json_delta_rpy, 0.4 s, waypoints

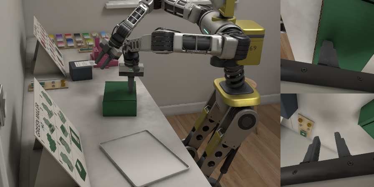R 586 -190 145, 58 -1 -82, -62 66 -44, 34. L 445 -3 88, 2 0 -100, 100 -6 2, 0. Base. Camera 553 1552 792, -9 -90 -42, -100 9 1

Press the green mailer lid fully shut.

{"right": {"position": {"x": -2.8, "y": -66.1, "z": 6.9}, "rotation": {"roll": -10.9, "pitch": -10.3, "yaw": 9.2}}, "left": {"position": {"x": 11.1, "y": 5.0, "z": 18.5}, "rotation": {"roll": 0.1, "pitch": 1.5, "yaw": 0.0}}, "base": {"forward": 0.0, "left": 0.1, "turn_left": 0.0}}
